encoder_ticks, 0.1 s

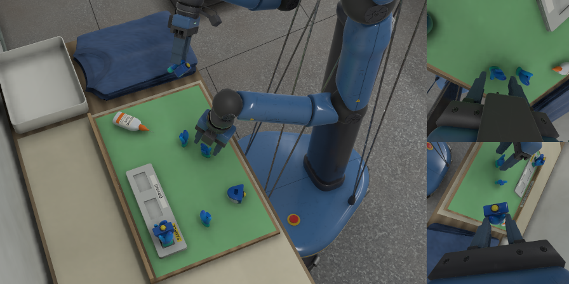R joints 1 -16 140 26 -97 52, 393 -124 199, 42 43 -80, 56 58 60, 33. L joints -15 -10 116 10 -94 54, 395 90 64, 16 -22 -96, 58 -77 27, 51. Torso joints 725. Base. Camera 731 958 1403, -22 -53 -82, -92 39 -1
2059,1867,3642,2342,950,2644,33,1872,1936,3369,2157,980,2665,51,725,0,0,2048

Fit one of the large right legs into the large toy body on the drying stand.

2059,1867,3642,2342,950,2644,0,1866,1936,3343,2155,1009,2666,51,725,0,0,2048
